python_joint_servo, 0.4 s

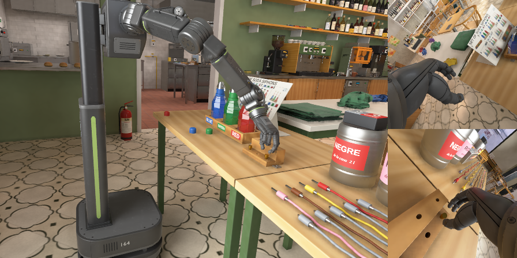R joints 71 64 -121 58 58 -44 108, 449 -639 811, -1 -1 -100, 17 -98 0, 26, tips 13 19 105, 20 59 105, 5 58 106, -8 34 56, -18 33 50. L joints 124 66 -110 98 102 -62 6, 543 299 1205, 0 -1 -100, -90 44 0, 44, tips 13 -11 104, 20 -68 106, 6 -67 105, -9 -34 56, -18 -33 50. Torso joints 792. Base. Camera -159 -1330 1123, 40 88 -28, 92 -40 5
right.servo_j([1.235, 1.111, -2.108, 1.018, 1.007, -0.773, 1.879])
right.gripper.move(0.026)
right.move_thumb(0.013, 0.019, 0.105)
right.move_index(0.020, 0.059, 0.105)
right.move_middle(0.005, 0.058, 0.106)
right.move_ring(-0.008, 0.034, 0.056)
right.move_little(-0.018, 0.033, 0.050)
left.servo_j([2.169, 1.151, -1.924, 1.718, 1.777, -1.084, 0.098])
left.gripper.move(0.044)
left.move_thumb(0.013, -0.011, 0.104)
left.move_index(0.020, -0.068, 0.106)
left.move_middle(0.006, -0.067, 0.105)
left.move_ring(-0.009, -0.034, 0.056)
left.move_little(-0.018, -0.033, 0.050)
torso.move(0.792)
base.move(0.000, 0.000, 0.000)

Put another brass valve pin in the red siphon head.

right.servo_j([1.190, 1.046, -2.151, 0.930, 1.052, -0.711, 1.901])
right.gripper.move(0.009)
right.move_thumb(0.013, 0.028, 0.105)
right.move_index(0.020, 0.049, 0.105)
right.move_middle(0.005, 0.048, 0.106)
left.servo_j([2.170, 1.152, -1.924, 1.720, 1.777, -1.084, 0.099])
left.move_thumb(0.013, -0.010, 0.104)
left.move_middle(0.005, -0.068, 0.105)
left.move_ring(-0.009, -0.034, 0.055)
left.move_little(-0.018, -0.033, 0.049)
